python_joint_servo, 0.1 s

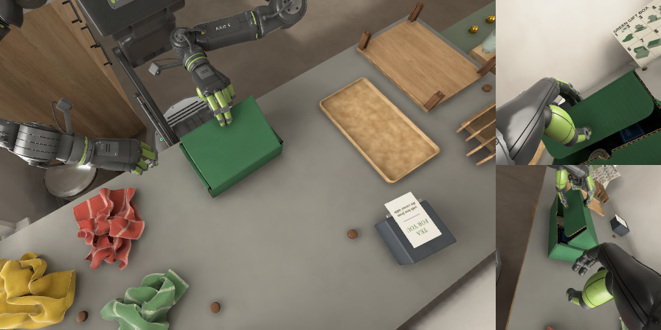R joints 46 72 -58 115 96 -49 -33, 403 -230 124, 3 8 -100, 43 90 8, 31, tips 15 23 124, 24 70 125, 6 70 125, -10 40 66, -21 39 59. L joints 55 21 -101 125 -26 -104 95, 421 3 139, 63 -6 -77, -77 0 -63, 43, tips 15 -18 124, 23 -76 125, 6 -76 125, -9 -40 66, -21 -39 59. Torso joints 409. Base. Camera 807 -129 741, -36 17 -92, 56 83 -6
right.servo_j([0.800, 1.258, -1.005, 2.009, 1.679, -0.862, -0.580])
right.gripper.move(0.031)
right.move_thumb(0.015, 0.023, 0.124)
right.move_index(0.024, 0.070, 0.125)
right.move_middle(0.006, 0.070, 0.125)
right.move_ring(-0.010, 0.040, 0.066)
right.move_little(-0.021, 0.039, 0.059)
left.servo_j([0.962, 0.372, -1.756, 2.184, -0.456, -1.810, 1.665])
left.gripper.move(0.043)
left.move_thumb(0.015, -0.018, 0.124)
left.move_index(0.023, -0.076, 0.125)
left.move_middle(0.006, -0.076, 0.125)
left.move_ring(-0.009, -0.040, 0.066)
left.move_little(-0.021, -0.039, 0.059)
torso.move(0.409)
base.move(0.000, 0.000, 0.000)

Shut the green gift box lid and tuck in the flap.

right.servo_j([0.799, 1.257, -1.006, 2.009, 1.678, -0.861, -0.580])
right.move_thumb(0.015, 0.024, 0.125)
left.servo_j([0.879, 0.366, -1.831, 2.111, -0.682, -1.803, 1.700])
left.gripper.move(0.041)
left.move_thumb(0.016, -0.019, 0.124)
left.move_index(0.023, -0.075, 0.125)
left.move_middle(0.006, -0.075, 0.125)
